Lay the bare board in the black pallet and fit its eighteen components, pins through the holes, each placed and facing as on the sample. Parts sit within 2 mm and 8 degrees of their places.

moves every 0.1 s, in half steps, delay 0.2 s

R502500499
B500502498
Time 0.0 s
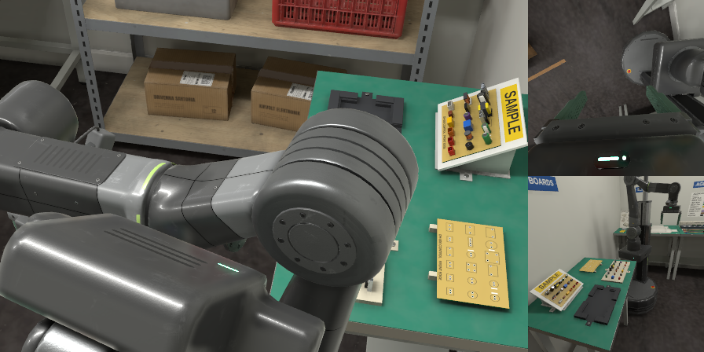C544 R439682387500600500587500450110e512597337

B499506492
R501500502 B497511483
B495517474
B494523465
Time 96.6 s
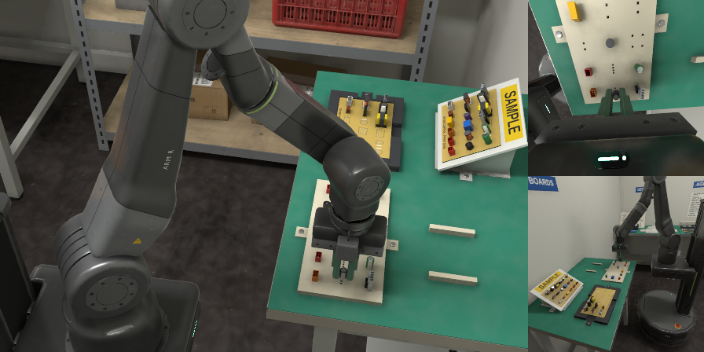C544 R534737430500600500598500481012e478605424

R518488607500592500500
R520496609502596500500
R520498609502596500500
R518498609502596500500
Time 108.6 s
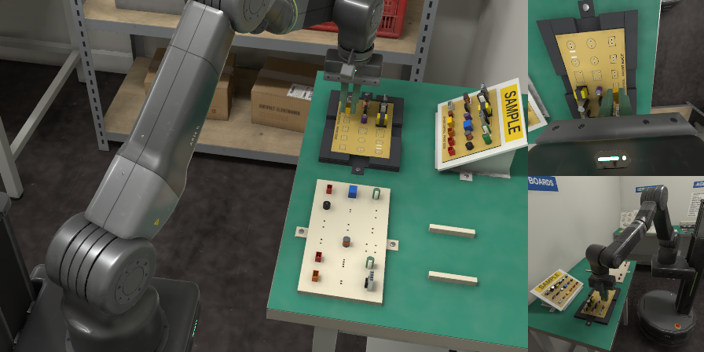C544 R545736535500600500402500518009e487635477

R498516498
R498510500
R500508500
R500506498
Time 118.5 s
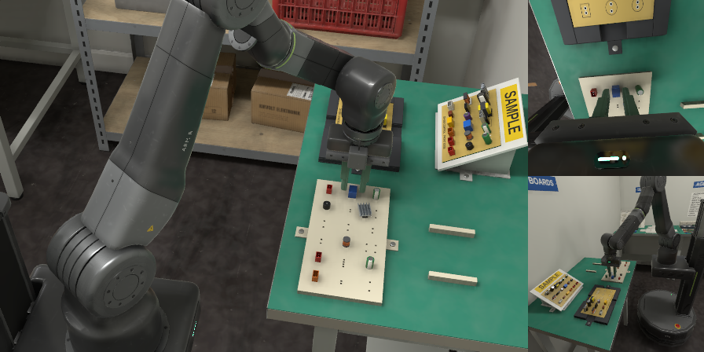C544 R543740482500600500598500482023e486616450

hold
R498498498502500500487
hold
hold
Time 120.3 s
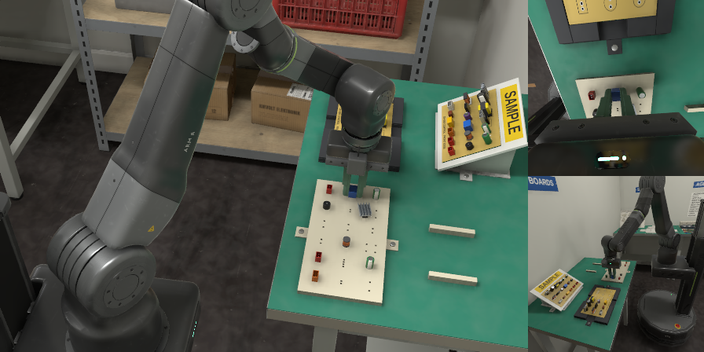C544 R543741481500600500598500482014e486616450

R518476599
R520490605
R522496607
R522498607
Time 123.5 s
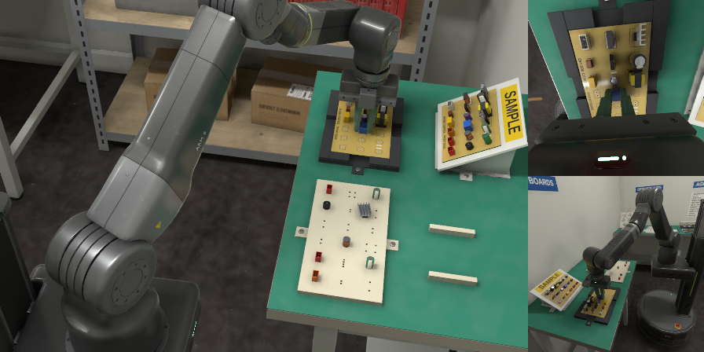C544 R552742527500600500598500482014e492636474

hold
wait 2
R500472496
R499448490
R501446458
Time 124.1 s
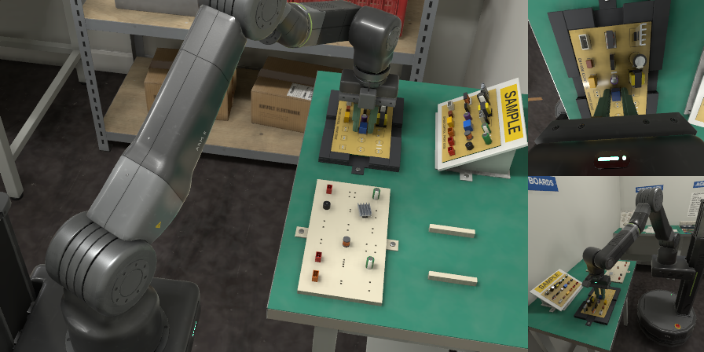C544 R552742527500600500598500482019e492636474

R500462424
R502478402
R502490394
R504498391
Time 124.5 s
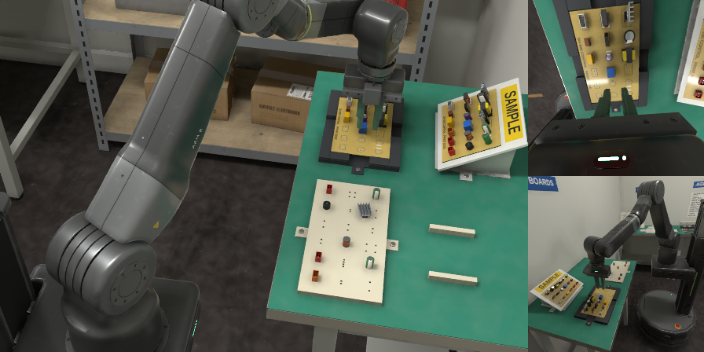C544 R552733519500600500598500482019e490628467

R504498393
R502498396
R500500400
R500510426498500500500
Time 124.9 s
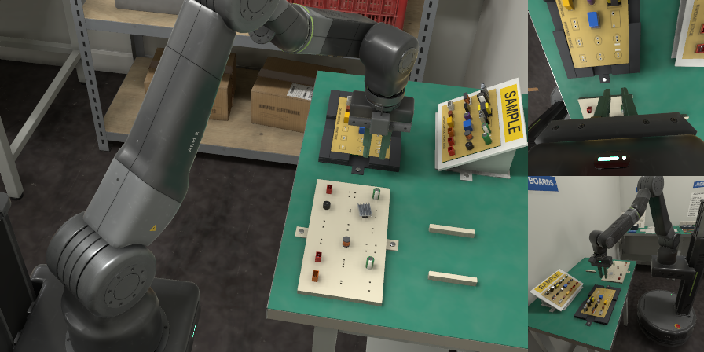C544 R553732496500600501598500482019e489620455

R501520456
R498516480
hold
hold
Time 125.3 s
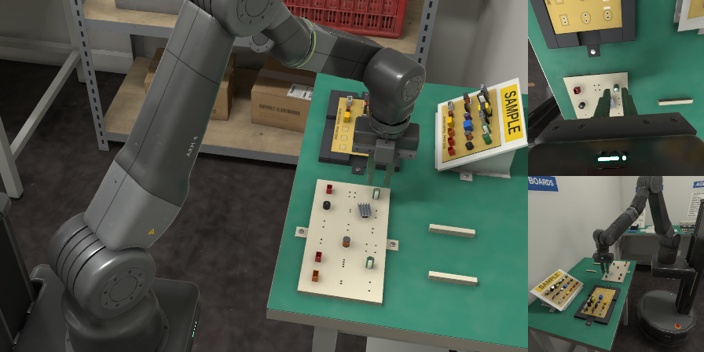C544 R553734480500600500598500482019e489617448

hold
R500514498
R500530498
R498538498
R498534498
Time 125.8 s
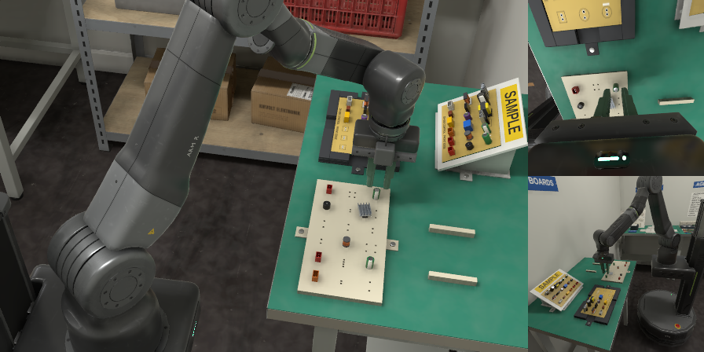C544 R553736479500600500598500482019e490617448

R498520498
hold
hold
R498498500500500500489
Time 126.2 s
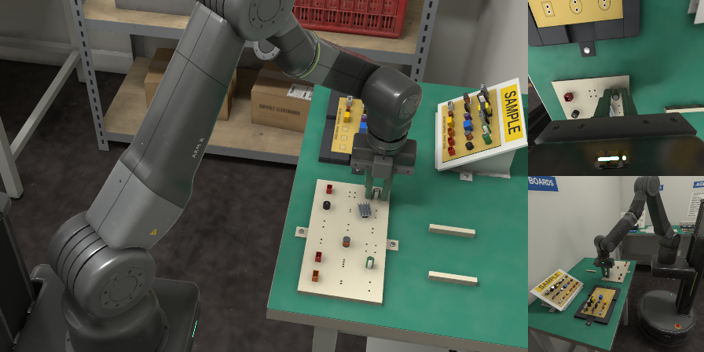C544 R553743479500600500598500482019e493620451

hold
hold
R500498498
hold
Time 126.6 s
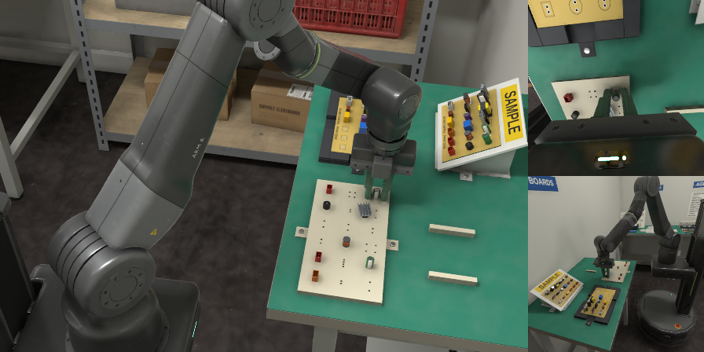C544 R553743479500600500598500482019e493620451

hold
hold
R498498498500500500496
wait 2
R498474498
R498450504
R502442530
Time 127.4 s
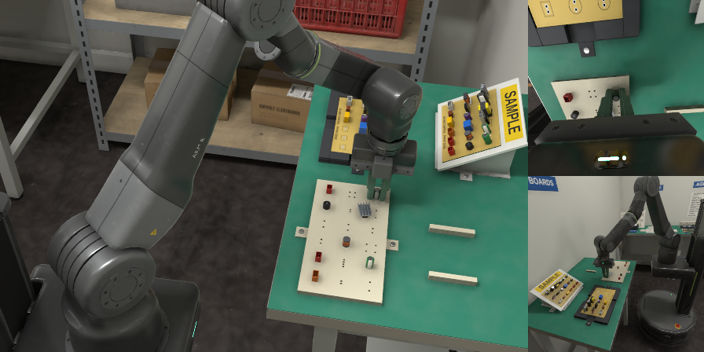C544 R554743479500600500598500482012e493620451

R506452558
R512470581
R513488593
R514496597
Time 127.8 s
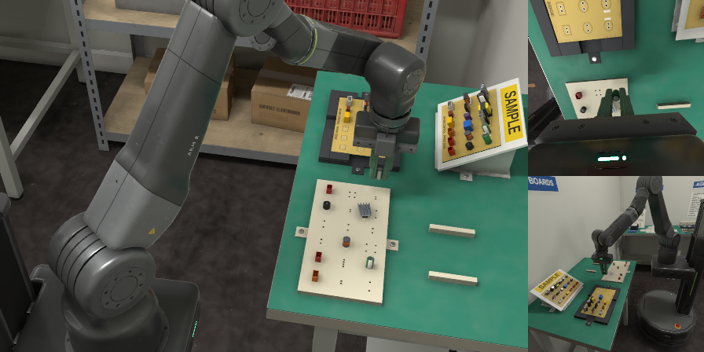C544 R554733486500600500598500482012e489618451

R513498595
R513500589502500498500
R510506577
R506518550
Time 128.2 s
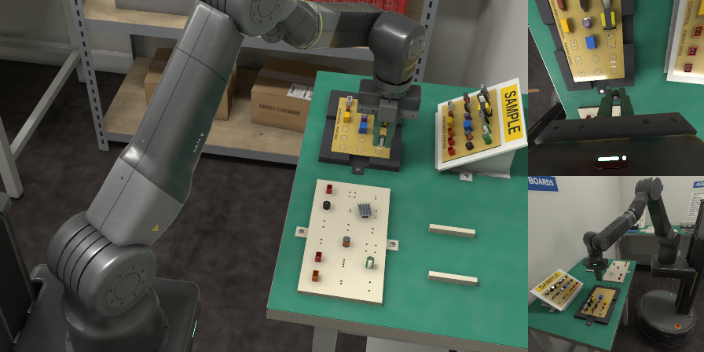C544 R558731506499600499598500482012e492626461

R502528522
R500520504
hold
hold
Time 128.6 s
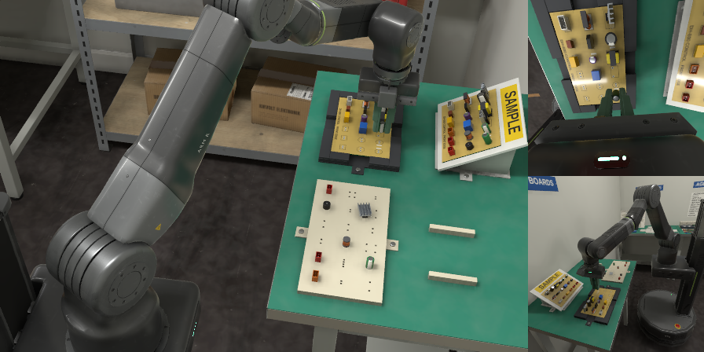C544 R560735518500600499598500482012e494633468

hold
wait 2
R498508500
R498520500
R498522498
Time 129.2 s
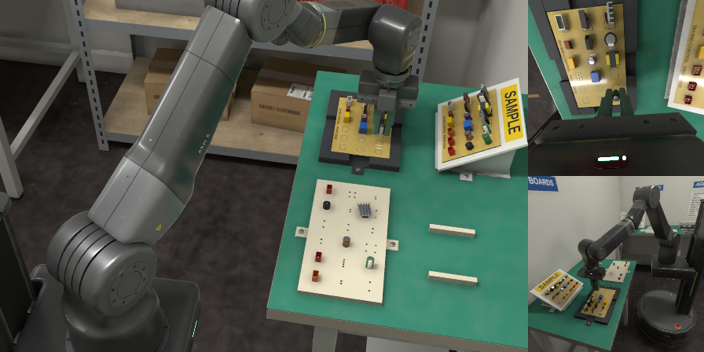C544 R560736518500600500598500482012e494633469

R498514498
R500508498
R500506498
R498506498
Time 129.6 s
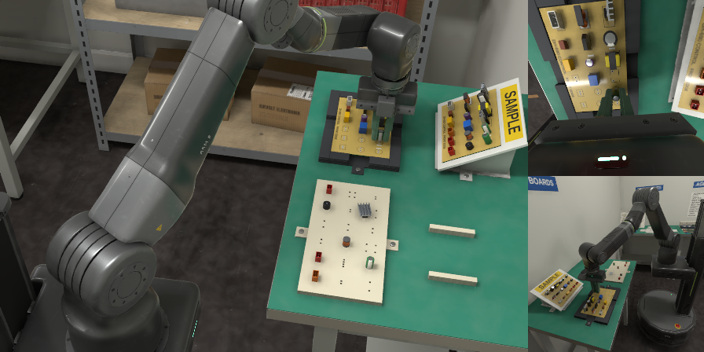C544 R560740518500600500598500482012e495635470

R498506498
hold
hold
hold
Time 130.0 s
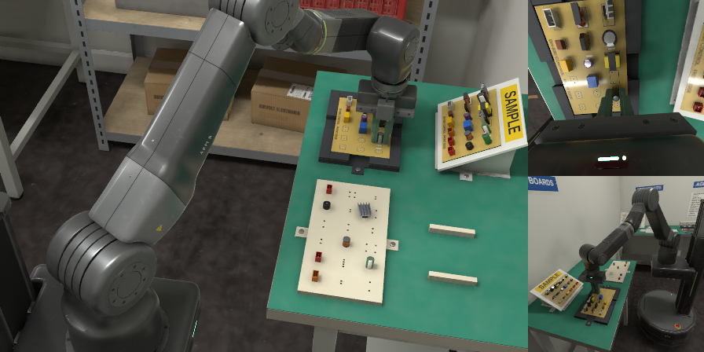C544 R560742518500600500598500482012e496635470

R498498498500500500510
R498498500500500500505
hold
hold
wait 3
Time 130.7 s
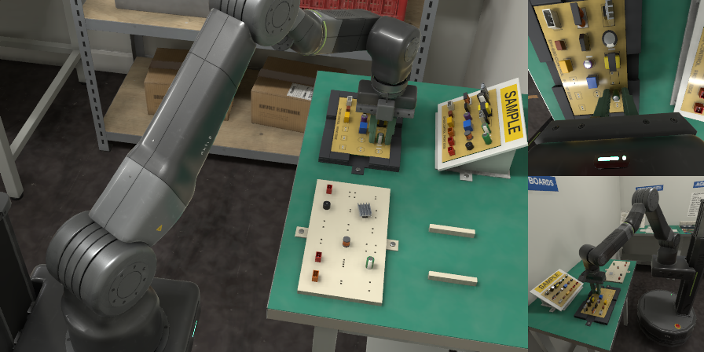C544 R560742518500600500598500482021e496636470

hold
R498474498
R495452492498498500515
R485446461480494502500
R474460426458488503500
R466476404444484502500
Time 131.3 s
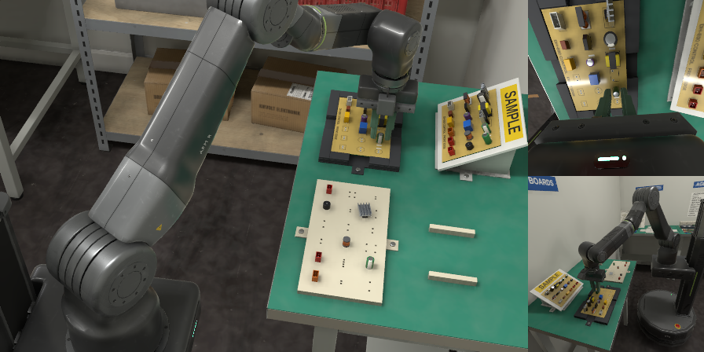C544 R560737518500600499598500483017e495633469

R462488393436482503500
R461496387434480503500
R463498391436480503500
R470506404448486502500
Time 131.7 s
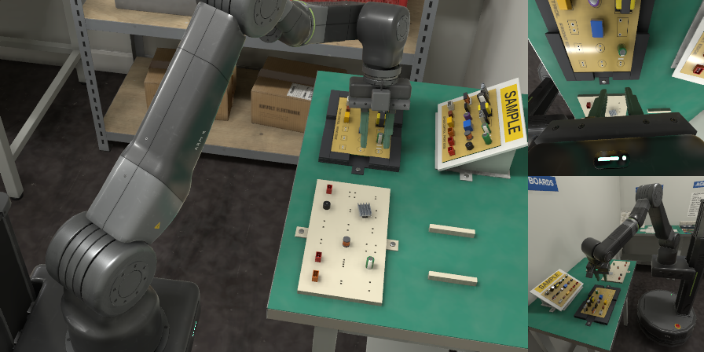C544 R553731499500593463600498494032e491631470

R480516421464490501500
R491524440480494502500
R497526458490498501500
R498518476
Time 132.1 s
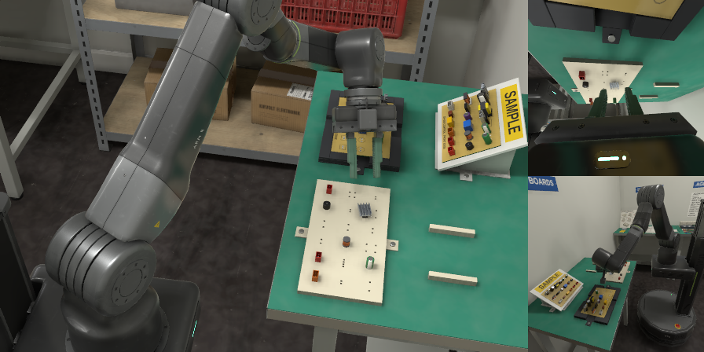C544 R547732481504575434600499504032e490633472

hold
hold
hold
hold
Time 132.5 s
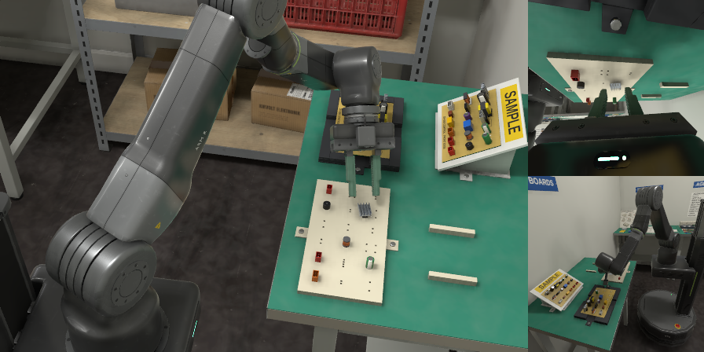C544 R547737474504571429600500506032e492634472

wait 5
R499508490
R500516480500502500500
R500520476
R498518478
R499510486
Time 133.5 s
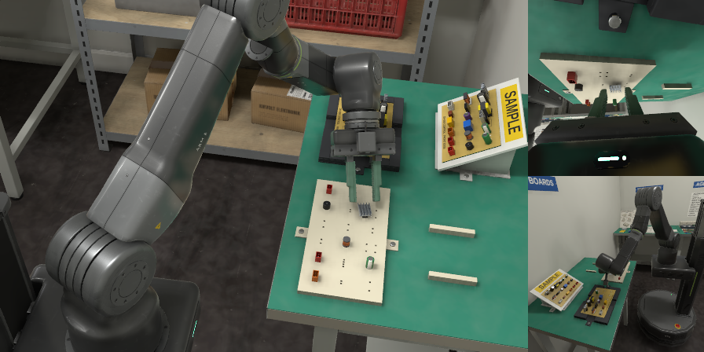C544 R547739472504571429600500506032e493634472

R500502494
hold
R498498498500502500483
hold
hold
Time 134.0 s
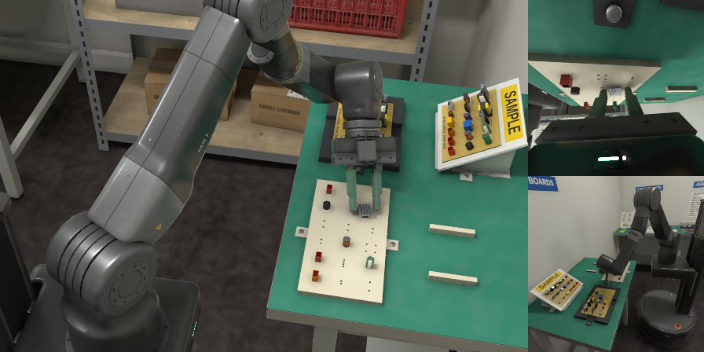C544 R547741469504571429600500505032e494635471

hold
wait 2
R498498500500500500491
hold
hold
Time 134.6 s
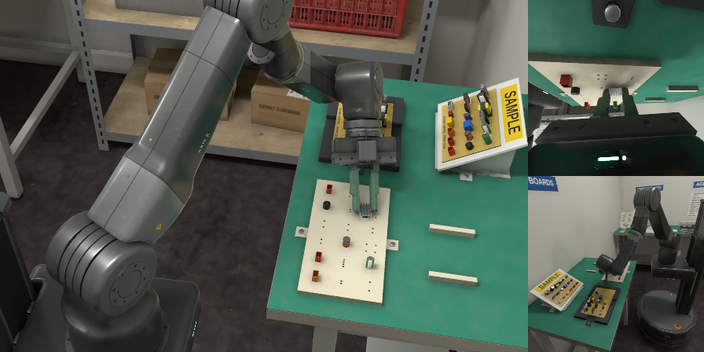C544 R547741469503571429600500504021e494635471

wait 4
R500472498502500498500
R500448498508506493500
R498452498520522478500
R498476498531540463500
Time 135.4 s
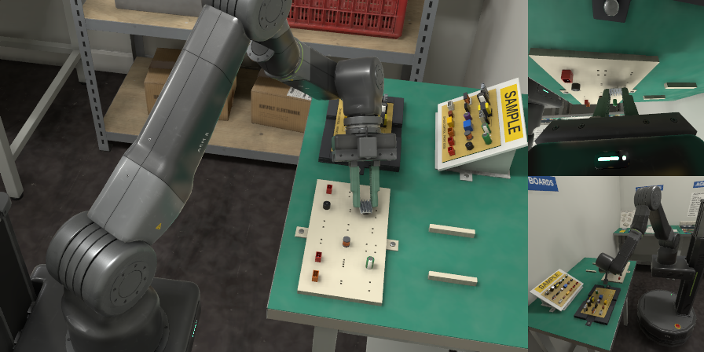C544 R547739469503571429600500505021e493634471

R500492500539548457500
R502500502541548455500
R504502502540548453500
R504500502540548453500
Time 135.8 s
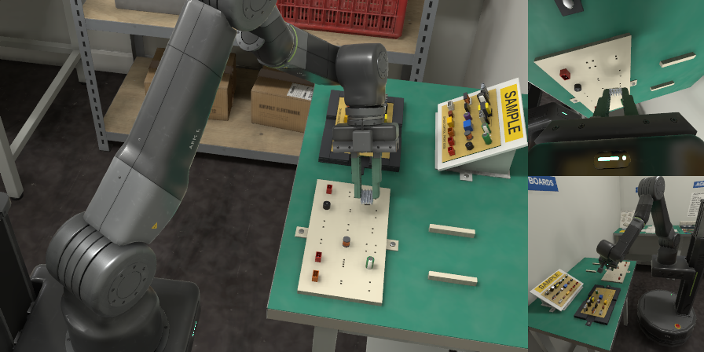C544 R547733470507585447593476473021e488624462

R506498502543548455500
R506498500543548455500
R506498498541548455500
R506496500541548455500
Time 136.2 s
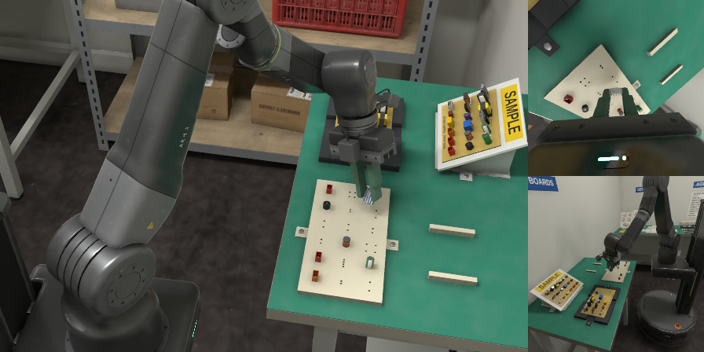C544 R549734470523592469565462434021e482616453

R508494499539546457500
R508494497535542459500
R508496495533540461500
R506496496535540461500
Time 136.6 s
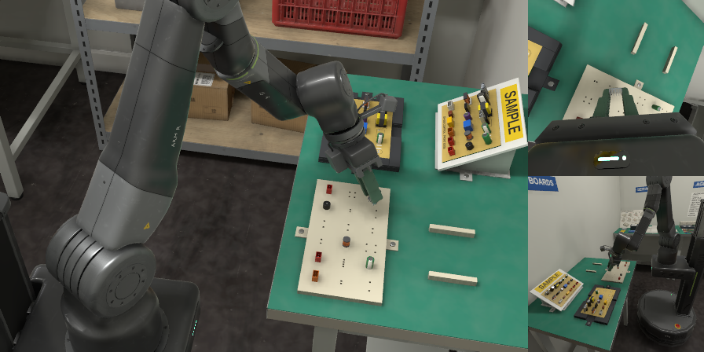C544 R550733470544588483526470408021e478611447

R504496496533538463500
R504504496530532468500
R504516496524526474500
R504528498515516485500
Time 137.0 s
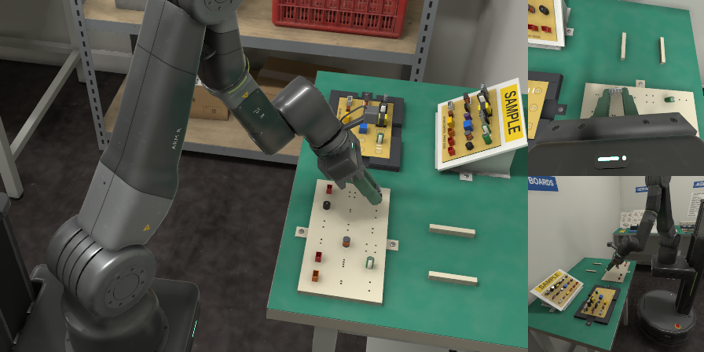C544 R551733469563577487493490401021e479611445

R502532498508506493500
R500520498
hold
hold
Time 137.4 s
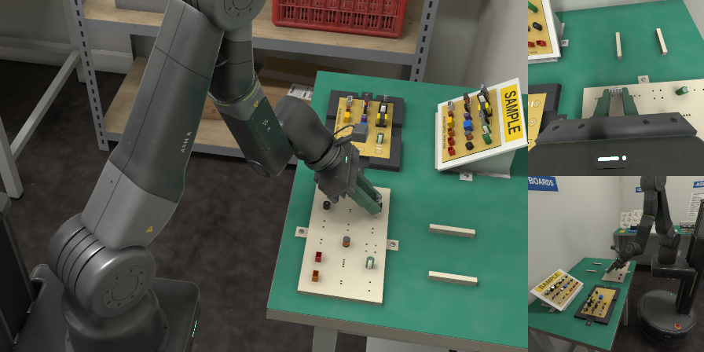C544 R552739469569571488482500402021e485614448

hold
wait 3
R500502498
R500504498
R500506498
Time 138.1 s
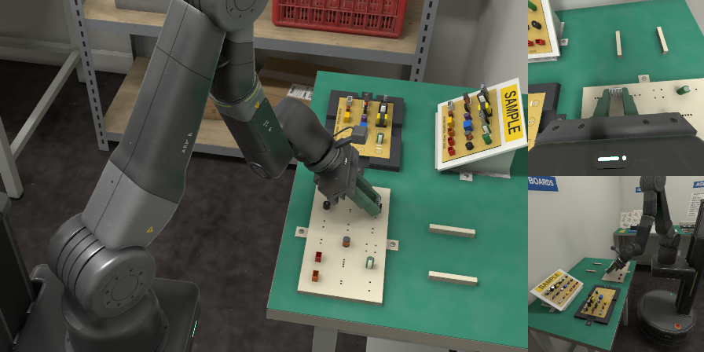C544 R552739469569571488483500402021e485615448

R500504498
R500504498
R500504498
hold
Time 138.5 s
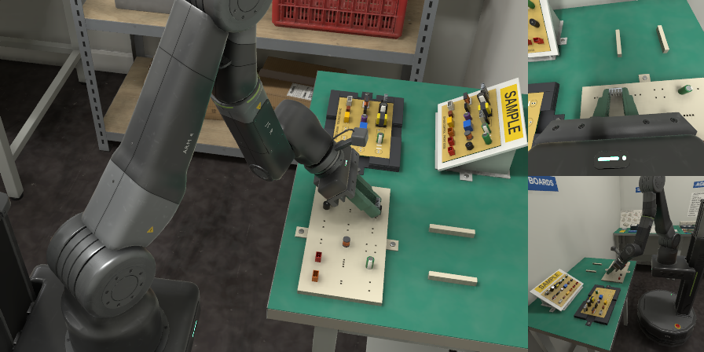C544 R552740469569571488483500402021e487616448

hold
hold
R498498498500500500510
R498498498500500500507
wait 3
